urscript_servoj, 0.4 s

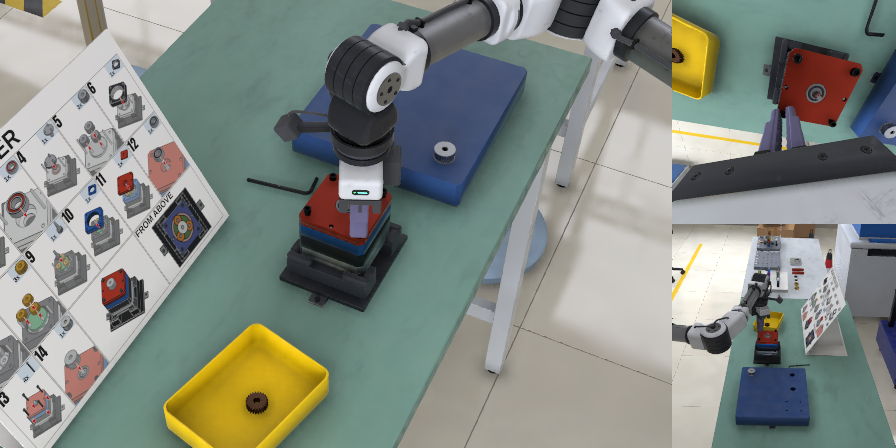R joints 17 95 -80 99 97 -99 -131, 669 278 121, 0 1 -100, 56 -83 -1, 8. Torso joints 613. Camera 203 979 1024, 39 -55 -73, -81 -59 1
servoj([0.2963, 1.6599, -1.3888, 1.7310, 1.6925, -1.7282, -2.2870])
rq_move(237)
set_torso([0.613])

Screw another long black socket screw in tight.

servoj([0.3016, 1.6900, -1.4196, 1.7329, 1.7160, -1.6941, -1.4289])
rq_move(255)
set_torso([0.615])
